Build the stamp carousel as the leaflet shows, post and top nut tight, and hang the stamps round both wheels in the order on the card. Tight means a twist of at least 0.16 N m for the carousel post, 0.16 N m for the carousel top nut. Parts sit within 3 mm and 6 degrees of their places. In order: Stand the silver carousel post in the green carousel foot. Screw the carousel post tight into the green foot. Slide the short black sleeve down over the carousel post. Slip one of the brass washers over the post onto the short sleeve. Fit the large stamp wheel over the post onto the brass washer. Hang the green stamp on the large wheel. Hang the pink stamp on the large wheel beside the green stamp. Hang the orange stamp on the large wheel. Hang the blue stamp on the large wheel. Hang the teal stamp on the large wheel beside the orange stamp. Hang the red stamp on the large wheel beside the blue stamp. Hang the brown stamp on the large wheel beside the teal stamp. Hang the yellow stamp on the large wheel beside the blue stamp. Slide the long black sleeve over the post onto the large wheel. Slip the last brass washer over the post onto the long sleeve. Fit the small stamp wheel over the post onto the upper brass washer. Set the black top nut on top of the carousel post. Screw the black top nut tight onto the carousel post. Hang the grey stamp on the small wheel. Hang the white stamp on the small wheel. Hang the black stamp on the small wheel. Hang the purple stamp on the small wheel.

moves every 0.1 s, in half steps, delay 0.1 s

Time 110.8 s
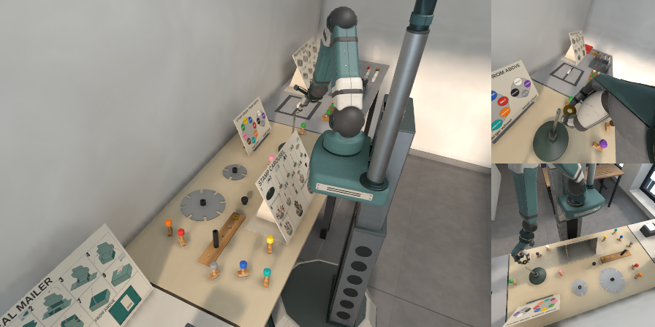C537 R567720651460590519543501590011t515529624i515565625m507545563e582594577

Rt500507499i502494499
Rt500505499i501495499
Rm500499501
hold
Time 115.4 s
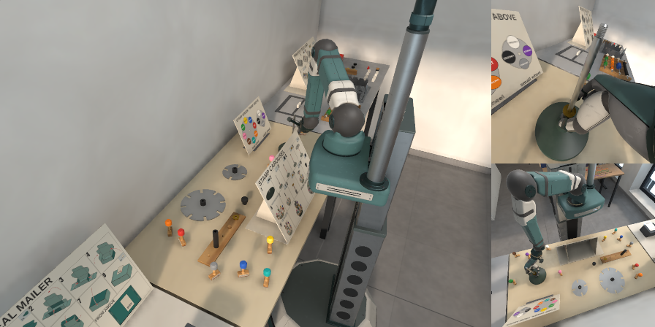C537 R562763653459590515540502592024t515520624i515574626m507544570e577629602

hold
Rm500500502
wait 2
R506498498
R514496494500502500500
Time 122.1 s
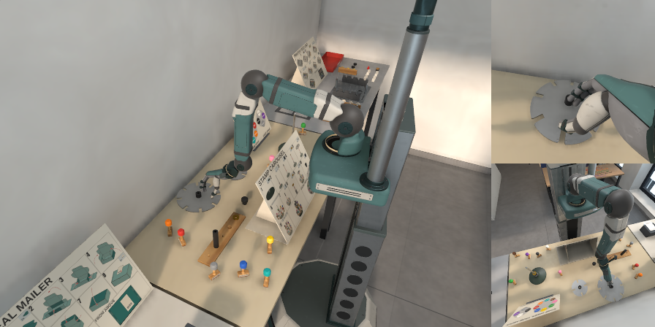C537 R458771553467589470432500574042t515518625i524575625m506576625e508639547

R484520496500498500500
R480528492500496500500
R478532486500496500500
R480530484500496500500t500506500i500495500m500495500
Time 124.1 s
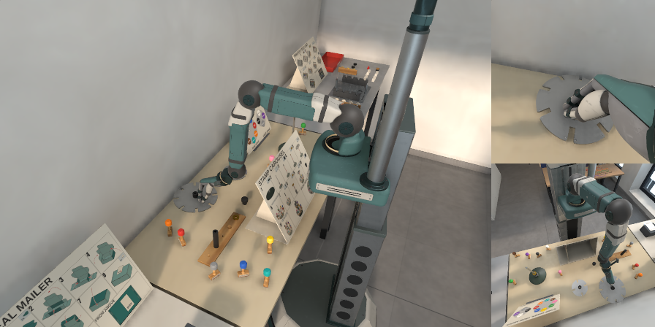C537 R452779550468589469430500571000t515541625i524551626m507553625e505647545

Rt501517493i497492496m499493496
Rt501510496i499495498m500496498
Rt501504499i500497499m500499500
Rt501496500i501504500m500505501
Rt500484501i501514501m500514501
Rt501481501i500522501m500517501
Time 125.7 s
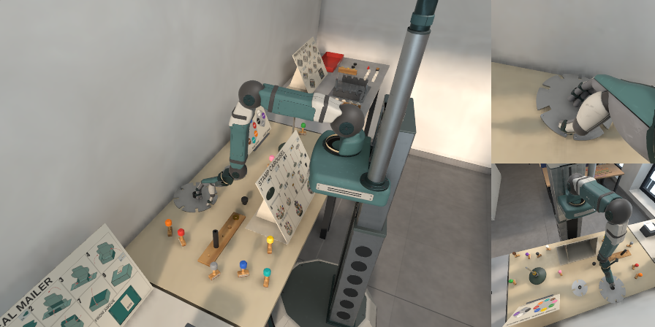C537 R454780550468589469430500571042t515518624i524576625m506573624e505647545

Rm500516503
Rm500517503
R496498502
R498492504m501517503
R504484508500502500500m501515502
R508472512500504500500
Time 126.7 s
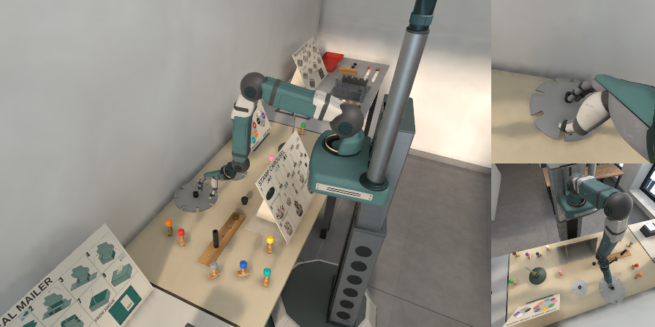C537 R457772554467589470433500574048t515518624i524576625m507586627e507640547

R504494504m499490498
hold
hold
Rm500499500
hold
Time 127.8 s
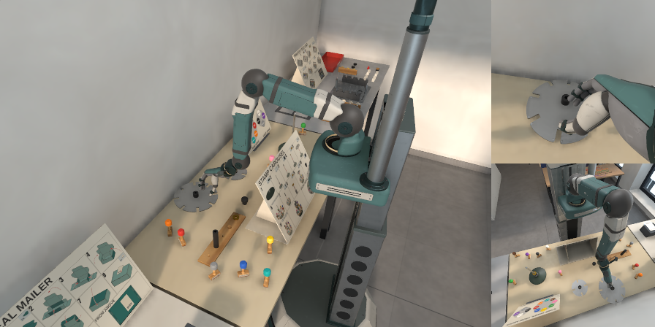C537 R456770557466589470434500575043t515518624i524576625m506576625e508638549

R470502542500506500500
R476506536500506500500
R484508526
R490506514
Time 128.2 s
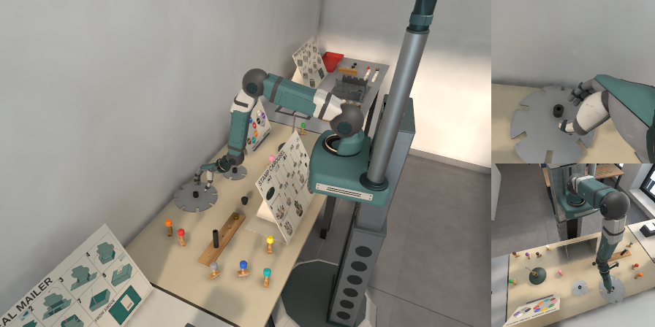C537 R450771564465589471437500578043t515518624i524576625m506576625e509640552

hold
hold
R502498502
hold
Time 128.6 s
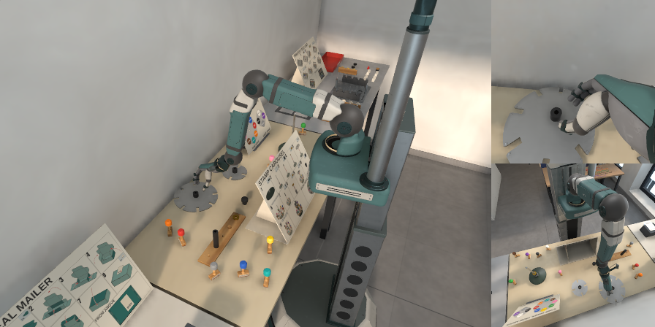C537 R449771565465589472437500578043t515518624i524576625m506576625e509640552

hold
hold
R496506498
R492514494500498500500
R486524488
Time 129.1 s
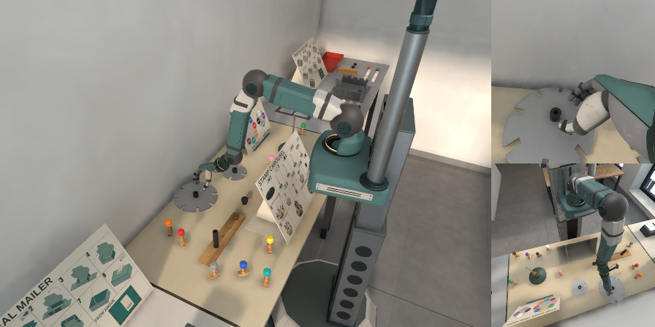C537 R449772565465589472437500578043t515518624i524576625m506576625e508642552

R482530486500496500500
R482530484500496500500
R484528486500496500500t500505500i500495500m500495500
R488520490
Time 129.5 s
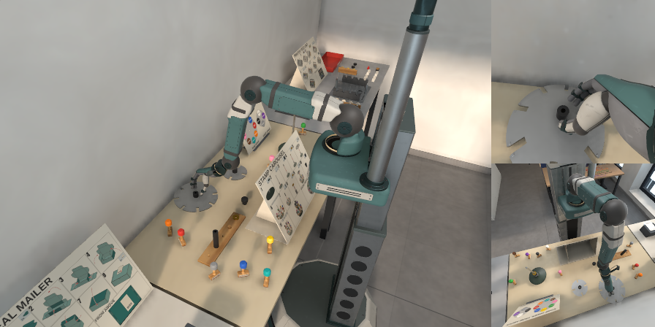C537 R445777562466589471435500576043t515518624i524575625m506576625e507648550

R494512494i500495500m500495500
Rt500504500i500495500m500495500
Ri500495500
Rt500504500i500495500m500496500
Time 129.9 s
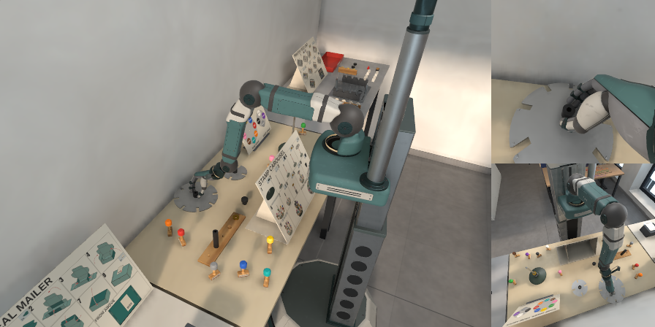C537 R444779561466589470435500576030t515523624i524568625m506569625e506649550

Rt500504500i500495500m500496500
Rt500504500i500495500m500496500
Rt500499500i500495500m500496500
Ri500501500m500496501
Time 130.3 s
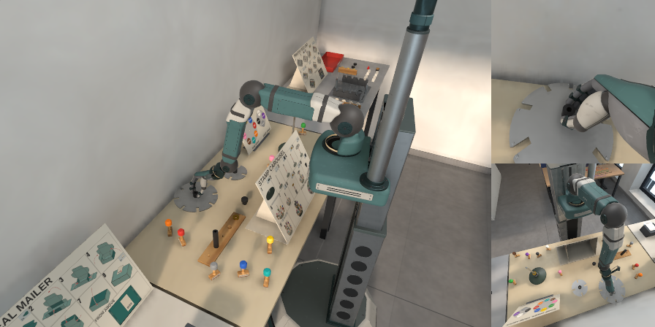C537 R444779561466589470435500576023t515526625i524563626m507564625e506649550

Rt500505499i499497499m500499500
Rt501516496i499493498m499496498
R500504498t502525492i498488496m499492496
R500502498500500500500t502526491i498486495m499490495
R500502500m500490496
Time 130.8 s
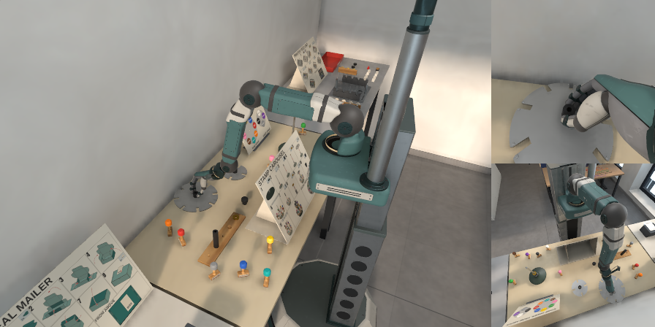C537 R444780561466589470434500576019t515528624i524562625m506563624e506650550

hold
Rt502522493i498489496m500491497
Rt502525491i497487495m499490496
Ri497487496
R500500500
R502494500
R504484498
R510466498t502518495i498490497m500493498
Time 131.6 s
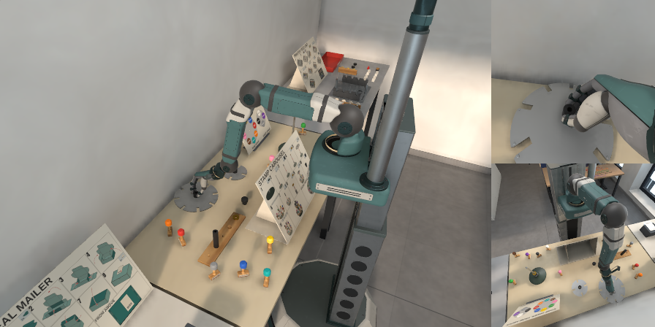C537 R444779561466589470435500576019t515529624i524562626m506563624e506648550

R516446500t502519494i498489496m500492497
R532428514500504500500t503522493i498488496m500490496
R546416528500508500500t503525492i498487495m500489495
R564410546500514500500
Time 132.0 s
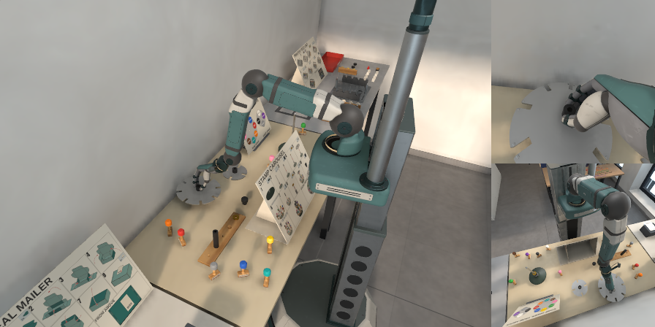C537 R450765564465589472437500577019t515529624i524562626m506563625e510635551

R576408558500518500500
R586410570500522500500
R592416576500524500500
R596422578500524498500
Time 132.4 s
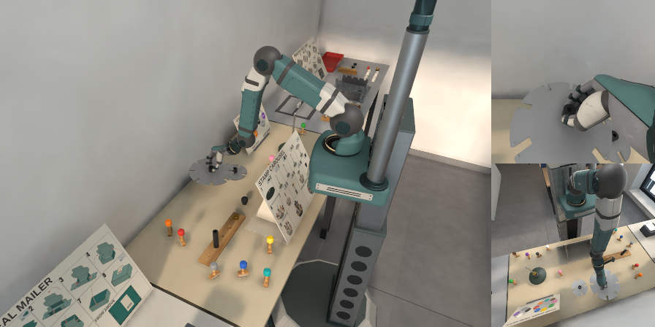C537 R467748577461589477448500586019t515529624i524562625m506563625e522616557

R598426580500526498500
R602430584500528500500
R606436584500530500500
R606440586500532500500
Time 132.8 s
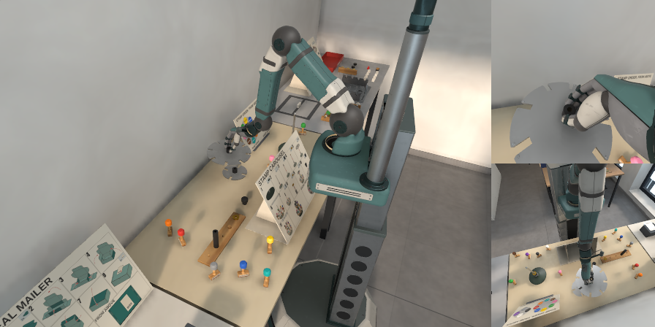C537 R490732595457589486468500595019t515529624i524561625m506563625e538602563

R608442586500532498500
R610446588500534498500
R612450590500534498500
R612454590500534500500
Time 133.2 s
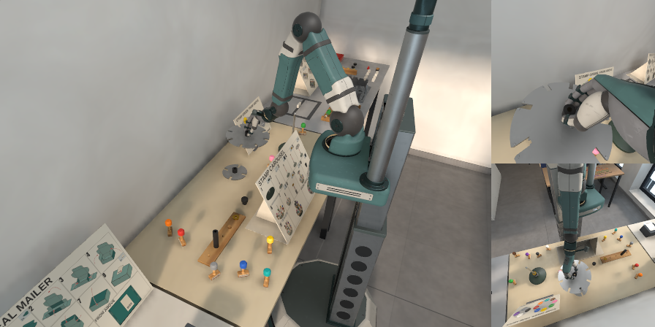C537 R508723610455589494488500599019t515529624i524561625m506563625e554593565

R614456590500534500500
R616460592500536500500
R618464594502534500500
R618472594502534498500
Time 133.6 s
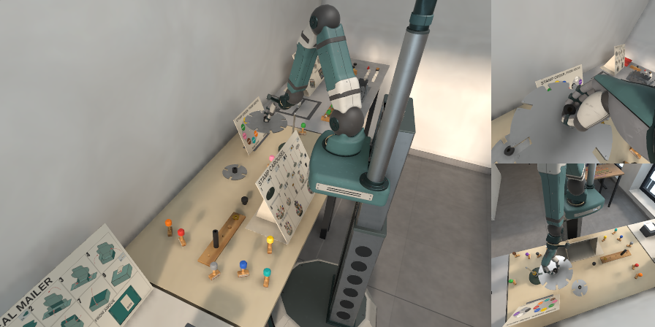C537 R533714630455589507515500599019t515529624i524561625m506563625e568588565

R620478592500532498500t504525491
R616488590500532498500
R610500582502528500500
R592514568502522500500
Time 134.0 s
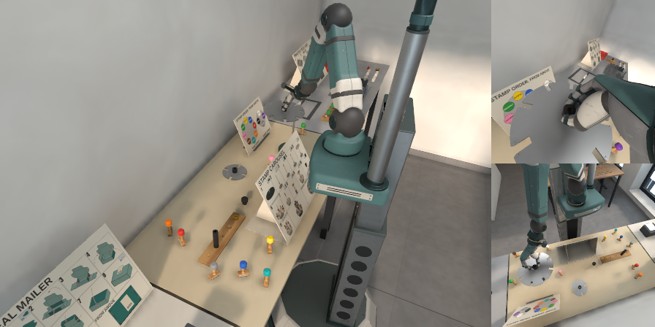C537 R552712646457589514533501594019t515529624i524562625m506563625e577589569

R570520552500516500500
R544520532500510498500
R524514516
R512506506502502500500
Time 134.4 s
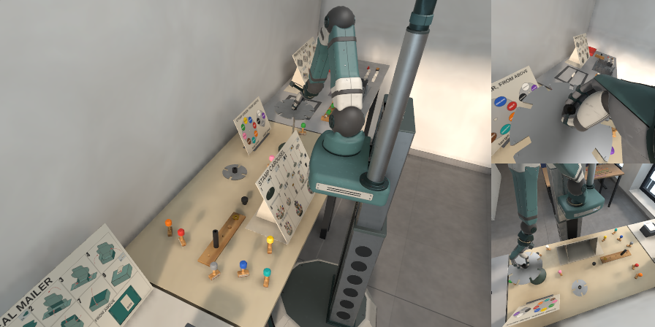C537 R561716653459589518540500592019t515529624i524562625m506563625e580593575

hold
hold
hold
hold
R500502500498498498500
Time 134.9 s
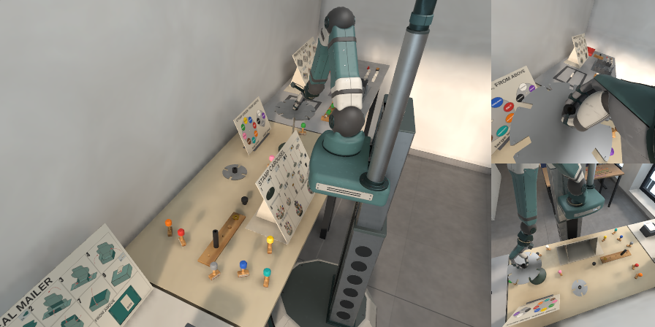C537 R562717653459589518541500591019t515529624i524562625m506563625e580593576

R500506500498496496500
R500512500498496496500
R502516500498496496500
R502518500
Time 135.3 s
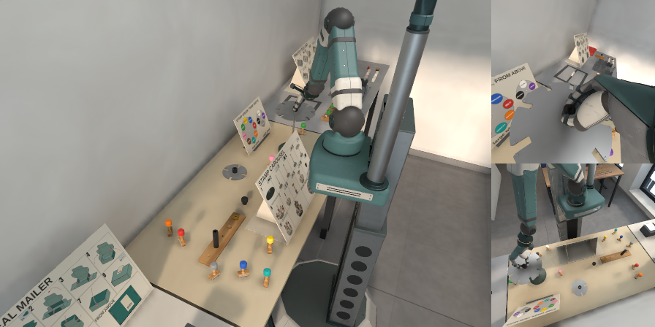C537 R562719653461591516538500592019t515529624i524562625m506563625e580595577

R500518500
R500516500
R500512500
R500508500
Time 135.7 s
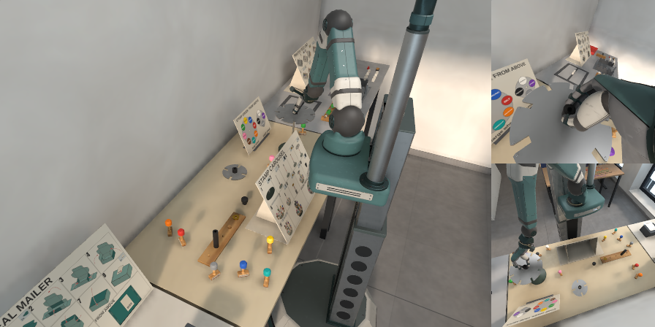C537 R562723653461591515538501593019t515529624i524562625m506563625e580597580

R500504500
hold
hold
hold
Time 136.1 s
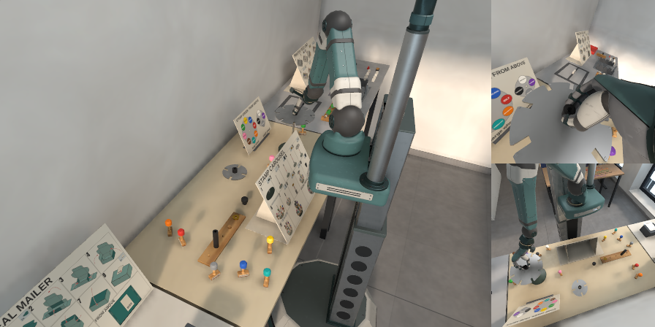C537 R562724653461591515538500593019t516529624i524562625m506563625e580598581

R500510500
R500522500
R500544500
R500562498
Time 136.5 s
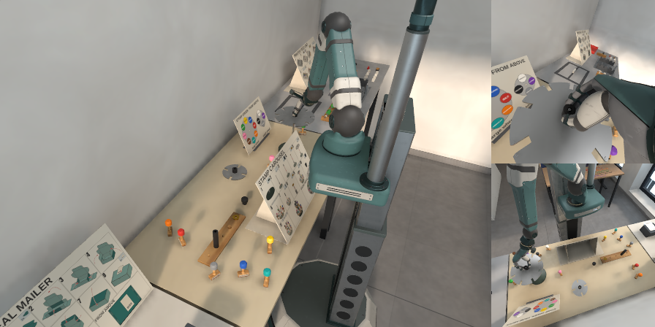C537 R562731653461591515538501593019t516529624i524562625m506563625e579601584

R500580498
R500586500
R502586500
R502580500
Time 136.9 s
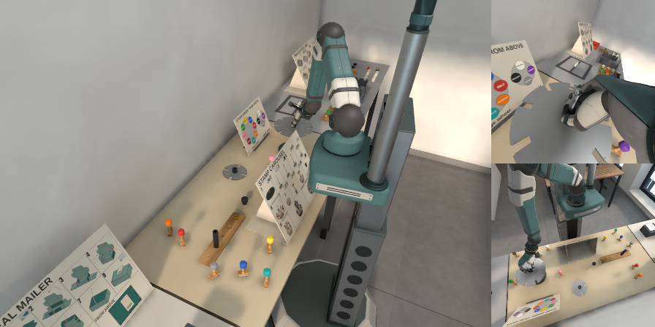C537 R562746653461591515538501593019t516529624i524562625m506563625e578614595

R502566498
R502550498
R502530498
R502514500
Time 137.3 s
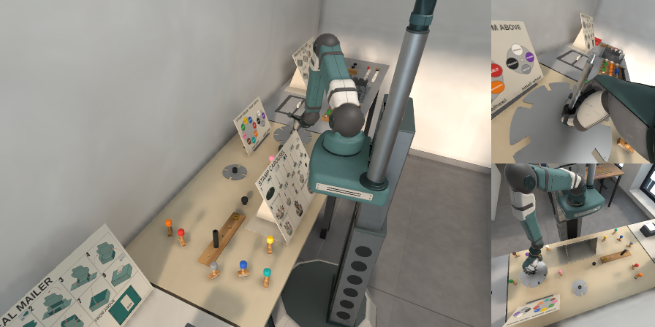C537 R562757653461591515538500593019t516529624i524562625m506563625e577625600

hold
hold
R500500500t502519494i498490497m499492497
Rt501506499i499497499m500497499
Rt500499500i500501500m500501500
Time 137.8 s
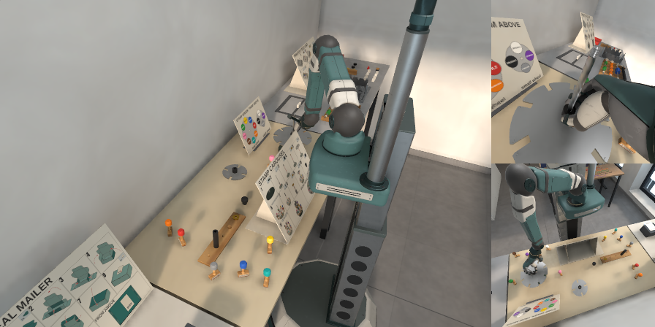C537 R562758653461591516538500593019t516528624i524562625m506563625e577625600

Rt500497500i500503500m500503500
Rt500496500i500505500m500505500
Rt500491500i500512500m500511500
Rt499493500i500509500m500508501
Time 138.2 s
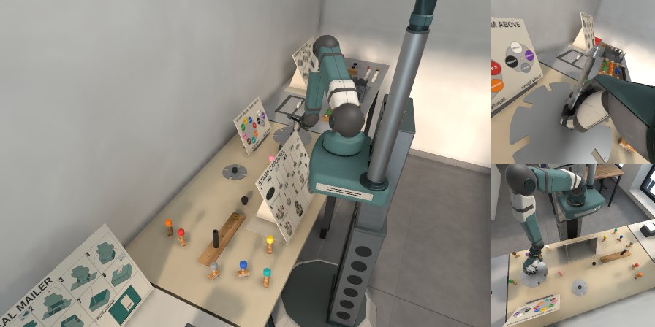C537 R562758653461591515538500593031t516523624i524569626m506570625e577625600

Rt499496500
Ri499501500
Rt500501500
Rt500501500m500502500
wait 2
R506500496
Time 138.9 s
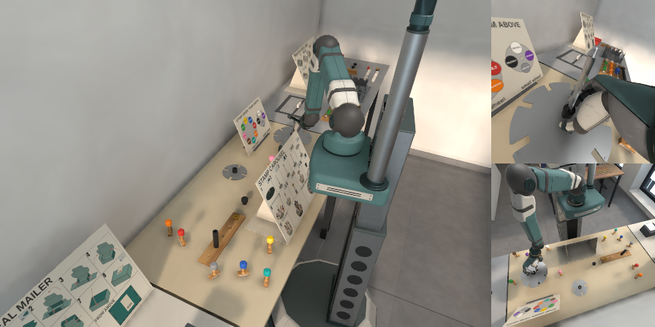C537 R562758653461591516538500593040t515520624i524574626m506574625e577625600

R514496494500502500500
R528490490500506500500m500500501
R540482492500510500500t500497500i500502500m500502501
R550476508500512502500m500501500
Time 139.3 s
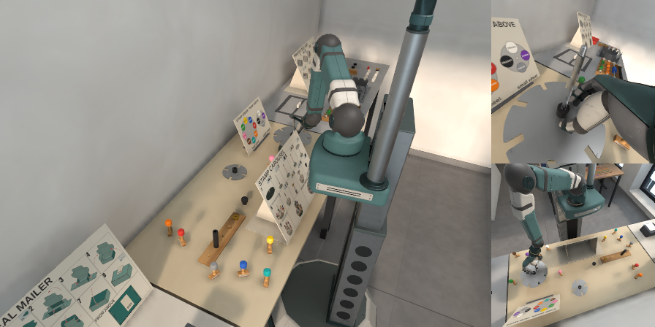C537 R568756652462591517541500591041t515519624i524575626m506576626e580623600

R556472534502514502500t500498500
R558474568502516504500
R560482594502518504500
R556500612504516504500
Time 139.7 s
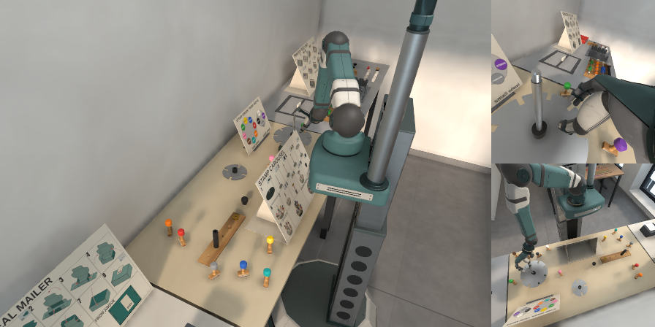C537 R579751664462590522551501586044t515517624i524576626m506576625e587621599

R552518618504514504500
R542532608504510504500
R532538588502508502500
R520534558
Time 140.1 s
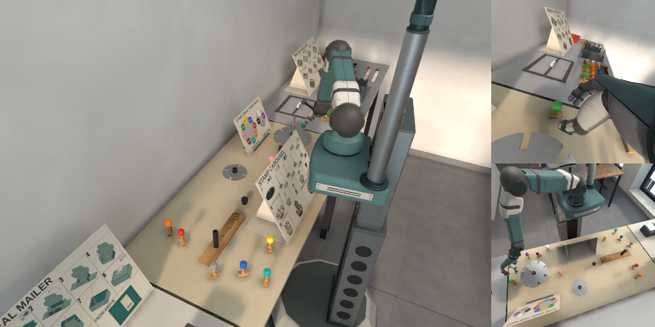C537 R587756686461588527558501582044t515517624i524576626m506576625e591634604

R512524534502502500500
R506514514
hold
hold
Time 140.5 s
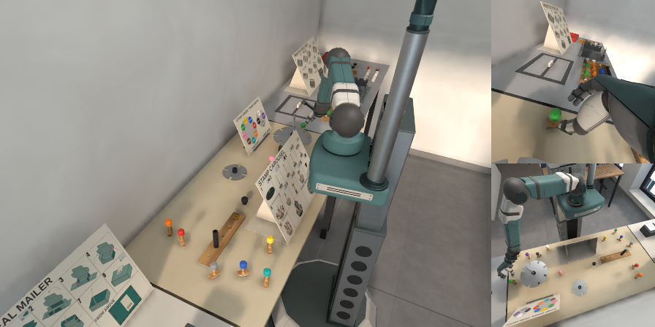C537 R588760691461588527558500581044t515517624i524576626m506576625e592639606

hold
hold
R496504502
R492512506500498500500
R484522510
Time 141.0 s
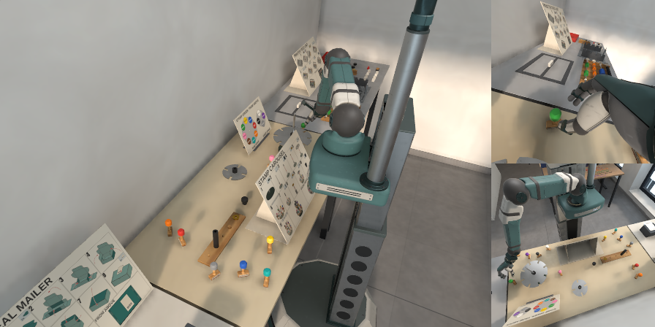C537 R588761691461588527558500581044t515517624i524576626m506576625e591641606

R480528512500496500500
R478530514
R480528512500496500500t500506500i500494500m500495500
R486520508
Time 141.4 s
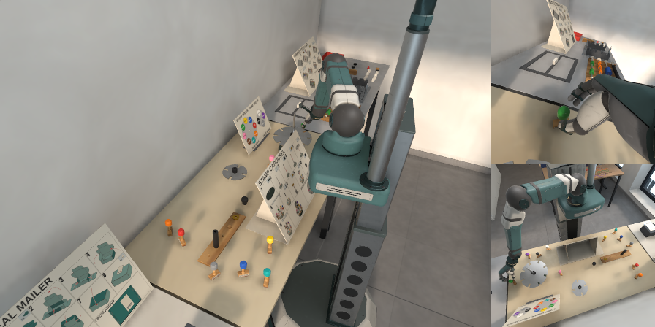C537 R583767694461588526556500583038t515520624i524573626m506574625e589647608

R492510504i500494500m500495500
Rt500505500i500494500m500495500
Rt500504500i500494500m500495500
R500500500t500504500i500494500m500495500
